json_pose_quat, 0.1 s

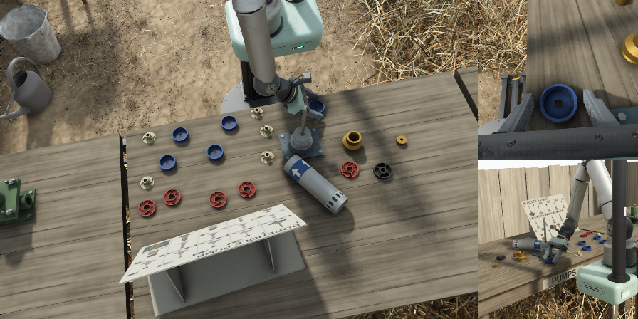R 400 112 20, 3 71 -71, 100 -4 0, 70. Base. Camera 1102 -170 1124, -45 1 -89, 17 98 -8
{"arm": {"position": [0.400, 0.112, 0.020], "rotation": [0.264, -0.667, -0.639, -0.278], "gripper": 0.070}, "base": [0.000, 0.000, 0.000]}

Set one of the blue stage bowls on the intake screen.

{"arm": {"position": [0.400, 0.112, 0.021], "gripper": 0.030}}
